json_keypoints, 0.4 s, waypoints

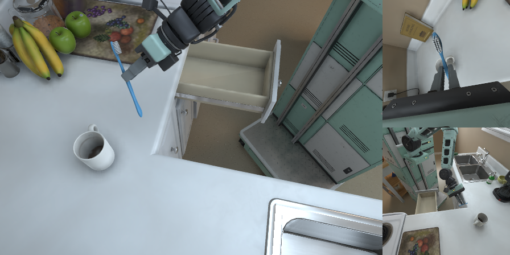R 840 -255 391, 78 -20 -59, -60 -52 -62, 11. Camera 916 135 861, -23 -38 -90, -84 54 -1
{"arm": {"points": [746.4, -231.4, 461.5, 849.5, -247.3, 400.2, 831.2, -263.2, 381.2]}}

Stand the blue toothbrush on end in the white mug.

{"arm": {"points": [857.9, -182.6, 471.5, 950.0, -221.7, 404.5, 937.5, -236.7, 399.0]}}
